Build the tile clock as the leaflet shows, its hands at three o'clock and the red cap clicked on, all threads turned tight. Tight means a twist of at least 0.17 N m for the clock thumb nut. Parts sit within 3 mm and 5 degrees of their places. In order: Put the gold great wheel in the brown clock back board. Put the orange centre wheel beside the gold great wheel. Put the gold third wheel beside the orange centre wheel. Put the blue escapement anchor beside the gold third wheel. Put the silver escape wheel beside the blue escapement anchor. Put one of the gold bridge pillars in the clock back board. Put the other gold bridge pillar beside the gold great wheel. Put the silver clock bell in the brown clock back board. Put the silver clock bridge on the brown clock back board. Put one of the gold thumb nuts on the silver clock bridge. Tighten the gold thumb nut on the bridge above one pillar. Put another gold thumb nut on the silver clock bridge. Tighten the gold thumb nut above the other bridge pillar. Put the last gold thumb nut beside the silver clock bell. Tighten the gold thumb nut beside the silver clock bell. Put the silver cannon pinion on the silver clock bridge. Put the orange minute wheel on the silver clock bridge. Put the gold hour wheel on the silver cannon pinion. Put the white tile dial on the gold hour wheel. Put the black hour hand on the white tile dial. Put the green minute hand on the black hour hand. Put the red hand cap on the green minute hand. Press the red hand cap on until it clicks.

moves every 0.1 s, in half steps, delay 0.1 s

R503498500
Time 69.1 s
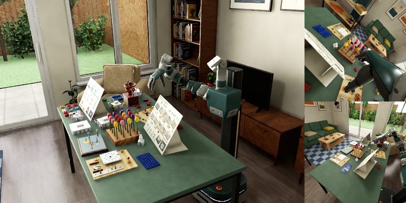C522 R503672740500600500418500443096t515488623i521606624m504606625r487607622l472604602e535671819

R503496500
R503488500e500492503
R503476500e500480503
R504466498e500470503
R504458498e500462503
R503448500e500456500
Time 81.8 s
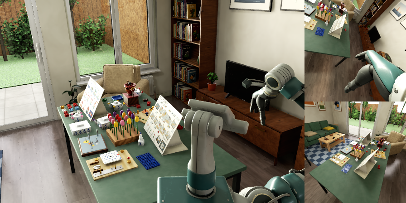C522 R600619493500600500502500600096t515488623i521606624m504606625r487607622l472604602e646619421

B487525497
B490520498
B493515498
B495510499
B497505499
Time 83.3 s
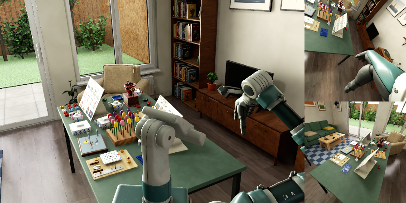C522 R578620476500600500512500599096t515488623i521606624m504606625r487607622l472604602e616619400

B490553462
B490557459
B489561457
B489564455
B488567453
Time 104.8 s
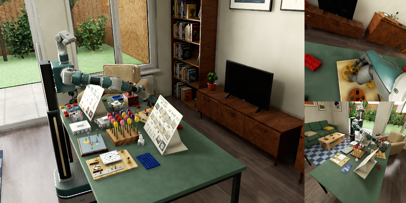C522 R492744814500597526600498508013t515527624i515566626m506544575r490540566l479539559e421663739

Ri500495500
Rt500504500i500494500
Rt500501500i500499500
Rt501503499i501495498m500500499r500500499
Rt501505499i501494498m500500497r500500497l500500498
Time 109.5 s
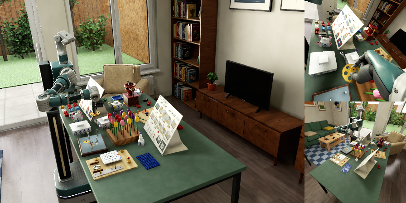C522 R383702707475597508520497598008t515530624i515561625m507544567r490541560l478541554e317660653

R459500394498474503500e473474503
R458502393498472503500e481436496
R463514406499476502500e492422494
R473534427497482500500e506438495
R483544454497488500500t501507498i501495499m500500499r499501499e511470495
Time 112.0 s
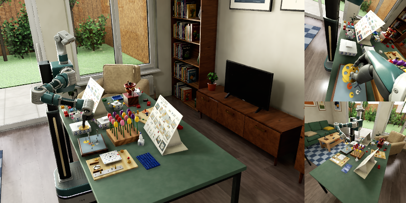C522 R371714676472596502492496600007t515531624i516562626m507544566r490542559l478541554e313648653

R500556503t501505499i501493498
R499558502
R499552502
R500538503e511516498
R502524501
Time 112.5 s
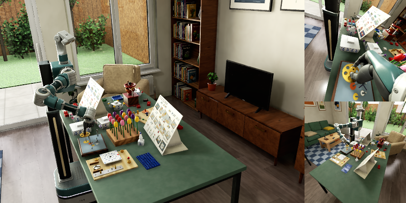C522 R371728676470595502492495600007t516530624i516561626m507544566r490542559l478541554e318650652

hold
R500502503
hold
hold
hold
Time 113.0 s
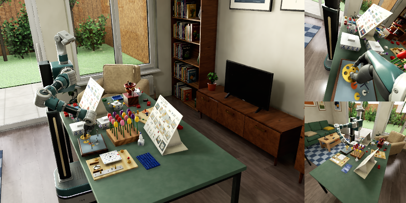C522 R371732676470596502492495600007t516530624i516561626m507544566r490542559l478541554e318652652

hold
hold
R500502503
R500508503
R500510503
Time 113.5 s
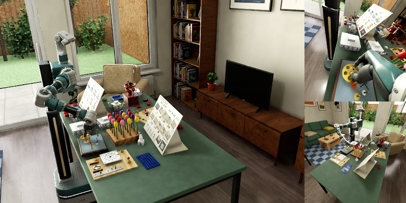C522 R371732676471596502492495600007t516530624i516561626m507544566r490542559l478541554e318652652

R500510503
hold
hold
hold
R499506502
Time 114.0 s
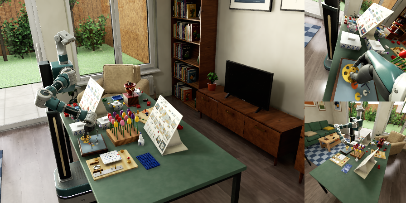C522 R371734676470596502492495600007t516530624i516561626m507544566r490542559l478541554e319653651

R499516502
R502526501
R502530501
R500524503
R500516503
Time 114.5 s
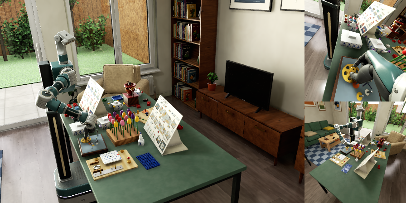C522 R371739676470595502492495600007t516530624i516561626m507544566r490542559l478541554e321654651

hold
hold
hold
R499500502t500503499i500497499
Rt500501500i500499500
Rt500499500i500501500
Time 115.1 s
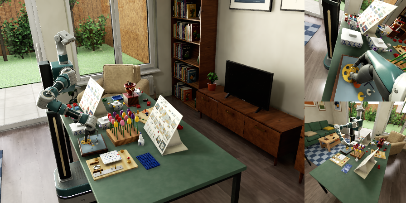C522 R371742676471596502492495600009t516529624i516562626m507544566r490542559l478541554e322655651

Rt500498500i500502500
Rt500498500i500502500
Rt500497500i500503500
Rt500497500i500505500m500500502r500500502l500500502
Rm500498504r500499505
Rm500498504
Ri499501500m500499504r500498503l500500502
Rr500500502
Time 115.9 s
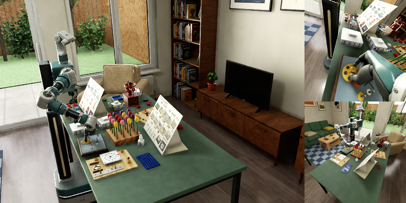C522 R371742676471596502492495600015t515525624i516568626m507542570r490541563l478541556e322655651

Rr500500502
Rm499501502
Rl501499501
hold
R500494503m500501501
R500482503m500501501l500499501
R500462503
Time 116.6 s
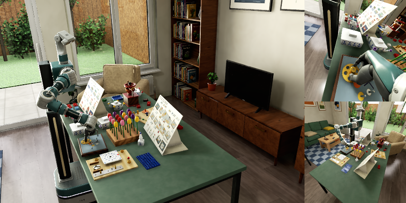C522 R371741676471596502492495600016t515525624i515569626m506543573r490540566l478540558e322654651

R500440503e481490503
R503418507500502500500l501500501
R506400512500504500500
R515392520500510500500
R522394528499514502500e483482503
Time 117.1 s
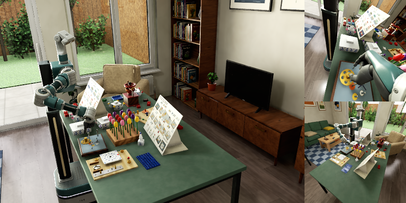C522 R371724677471596502493496600016t515525624i515569626m506544574r490540566l479539560e316650652

R533402540499522502500t500502500i501497499e494490501
R542412551502528501500t500506499i501492498m500500498r500500498l500500498e506496499
R550430561502534501500t500501500i500498500m500500501r501500500l500499500
R555450568500538500500t500504499i500496499m500500499r500500499l500500499
R556470570500540500500t499498501i499503501m500500501r500500501l500500501
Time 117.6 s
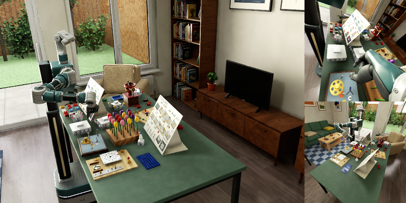C522 R380700687472596508514496599010t515529624i516564625m506543573r490540565l479539559e314647652

R554482569501538498500t499499500i499502500
R554492569501538498500
R555498568500540500500e525500493
R555500568498540499500e533498494
R552502568500538497500
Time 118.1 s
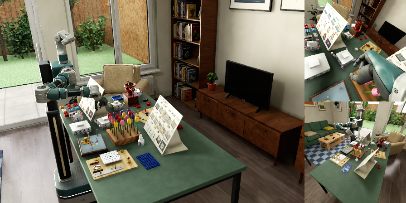C522 R395696705476596517547497588012t515528624i515566625m506543574r490540566l478539560e320645651

R552502568500538497500
R554500569498538499500
R554500569498538499500
R554500569501538498500
R552502568501538498500e570494500
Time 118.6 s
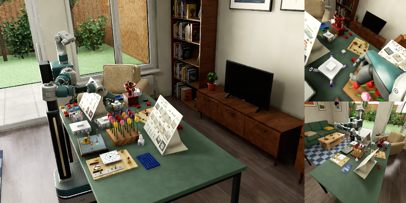C522 R409696722483596522574498568012t515528624i515566625m506543574r490540566l478539560e333641649

R550502569500538500500e579504502
R550500571500538500500e591510510
R553498571498540499500
R550504569500540500500
R552498568500540500500
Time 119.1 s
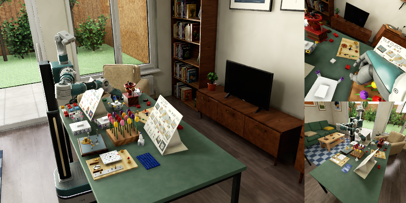C522 R423696739491596526592498539012t515528624i515566625m506543574r490540566l478539560e356642651

R552500568500540500500
R551500570498540499500
R550500569498538499500e611516565
R550498569498538499500e605512573
R550498569500538500500
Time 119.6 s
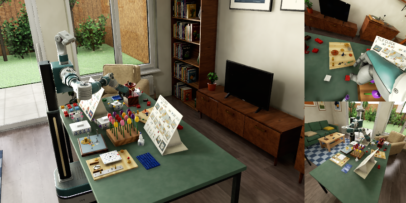C522 R438696757501596527600498505012t515528624i515566625m506543574r490540566l478539560e386648664

R550500569500540500500
R551500567498540499500
R551500567498538499500
R550504569500538500500e563510602
R550510569500538500500e555508604
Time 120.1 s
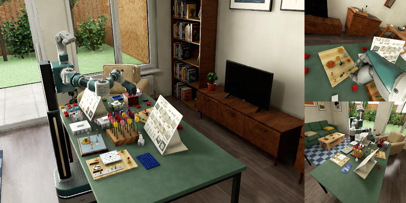C522 R452696774510596525596498471012t515528624i515566625m506543574r490540566l478539560e409651687

R550522569497538500500e547514608
R551536567497538500500e537524608
R546556564498536499500e526532603
R540578555498532499500e515536594
R531594543500524500500
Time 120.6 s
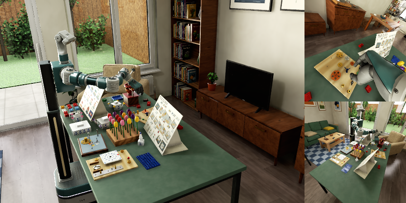C522 R466704791517597520580498441012t515528624i515566625m506543574r490540566l478539560e421656716

R522602532501518498500
R512602521501512498500
R505590511e491542530
R502568504500502500500
R499546502
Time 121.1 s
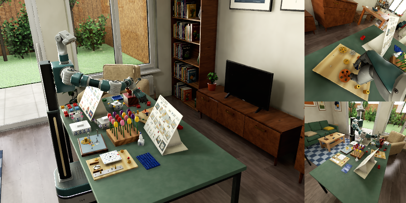C522 R473729799520597517570498429012t515528624i515566625m506543574r490540566l478539560e420668731

R496526502
hold
hold
hold
hold
hold
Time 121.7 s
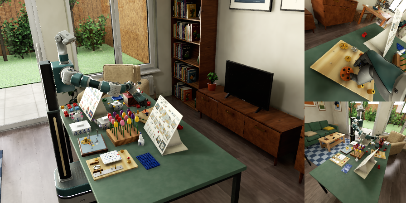C522 R473736799520597517570498429012t515528624i515566625m506543574r490540566l478539560e419671732

R496498499
hold
R496498499
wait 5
R498508503
R500518507
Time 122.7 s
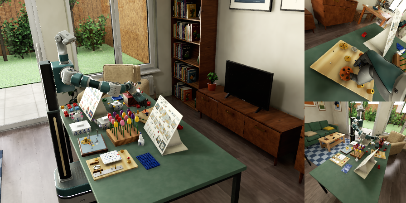C522 R472736799520597517570498429012t515528624i515566625m506543574r490540566l478539560e419671732

R505532511
R508536513
R505532511
R501520506
R499508502
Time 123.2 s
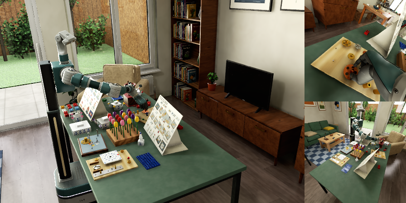C522 R474744801519597517570498429012t515528624i515566625m506543574r490540566l478539560e418675736

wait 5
R499498502
Rt500502500i500499500
Rt500504500i500497500
hold
Rt500503500i500496500
Rt500503500i500496500
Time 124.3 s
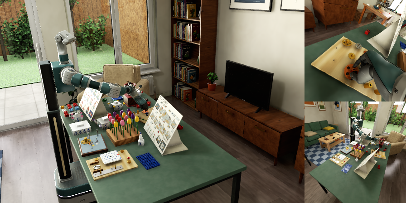C522 R474744801519597517570498429008t515531624i515564625m506543574r490540566l478539560e418676737

Ri500496500
Rt500503500i500496500
Rt500503500i500496500
Rt500503500i500496500
Ri500497499
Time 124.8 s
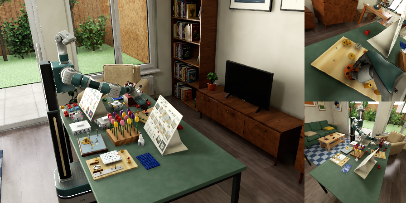C522 R474744801519597517570498429002t515534624i516559626m506543574r490540566l478539560e418676737

Rt501504498i501495498m500500497r500500497l501500497
Ri501496498
Rt501507498i501494498m500500497r500500497
Rt500507499i501495499m500500497r500500497l500500498
Rm500500497l500500498
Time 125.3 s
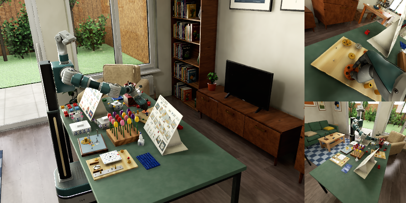C522 R474744801519597517570498429001t515534624i516557625m506544571r490540563l479539557e418676737

Ri501494499m500500497r500501497l500501498
R497488500
R497474500e507484500
R499448502e510472492
R497426500e512464486
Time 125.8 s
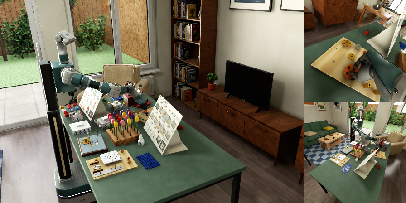C522 R474742801520597517570498429001t515535624i516558626m506544567r490541560l479540554e418674736

R493404495500498500500e513456478
R491392489498494499500e513450468
R485388480498490499500e511448456
R476392471500486500500e507450444
R466400457500482500500e499454424
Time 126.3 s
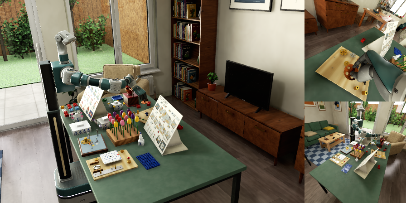C522 R473718799520597517573497432001t515535624i516558626m506544567r490541560l479540554e421662729

R460408445500476500500e491458411
R450424431499470502500e479464393
R445440425500464500500e467468380
R439458419500462500500
R438472418500462500500
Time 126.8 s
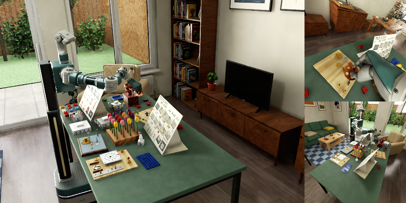C522 R462697784515597521587497451001t515535624i516558626m506544567r490541560l479540554e418652704

R438484418499462502500
R439492419499462502500
R441496417500462500500
R439498416500460500500
R439496416500460500500
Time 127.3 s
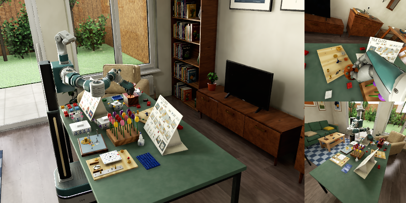C522 R446693762507597525598497483001t515535624i516558626m506544567r490541560l479540554e398649674

R438496418500462500500
R441498417500462500500
R441498417500462500500e355480443
R441498417500462500500e353484456
R441498417500462500500
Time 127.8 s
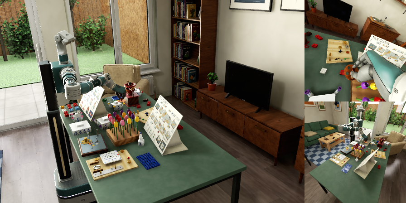C522 R430693740498597525598497518001t515535624i516558626m506544567r490541560l479540554e363643653

R442498416500462500500
R442500416498462499500
R442498416498462499500t501506499m500500499r500501499l500501499e394502505
R441498417497460500500e409518508
R441498420499460502500e423528510
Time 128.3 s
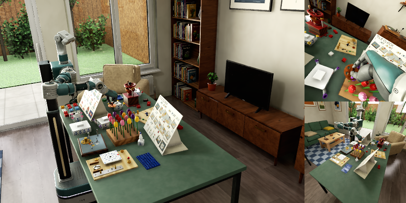C522 R414693718490597523587497549001t515535625i516558626m506544567r490541559l479540554e330640650

R441500420499460502500
R441500420499458502500
R439500419499458502500
R439500419499460502500
R439502419499460502500
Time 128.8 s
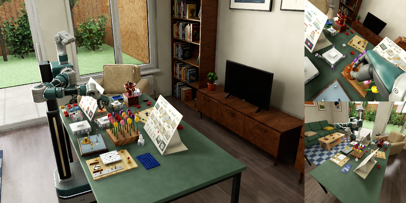C522 R399693697483597518565497576001t515535625i516558626m506544567r490542559l478541553e314645653

R439510419499458502500
R443524421498460503500e491514503
R449550430498464503500
R458572441498470503500
R470582462498480503500
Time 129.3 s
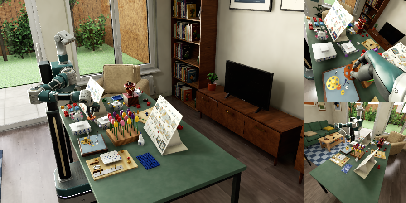C522 R383698676479597512536496593001t515535625i516558626m506544567r490542559l478541553e308649655

R485578480497488500500
R495558494497494500500
R500536500
R500516503
hold
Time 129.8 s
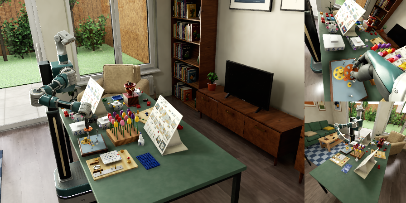C522 R379715670477597509527497596001t515535625i516558626m506544567r490542559l478541553e310652654

hold
hold
hold
hold
R502500504
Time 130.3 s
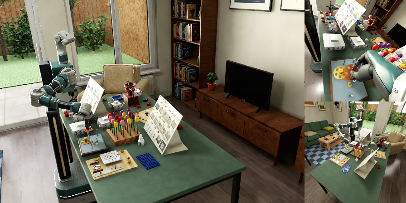C522 R379716670477597509527498596001t515535625i516558626m506544567r490542559l478541553e310652654

hold
R503498502
R503498502
hold
hold
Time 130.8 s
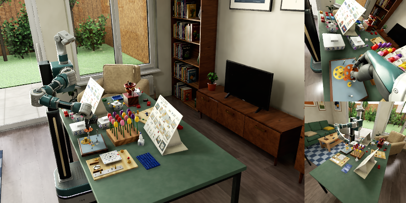C522 R379716670477597509527498596001t515535625i516558626m506544567r490542559l478541553e310652654

hold
hold
hold
R500508503
R500516503
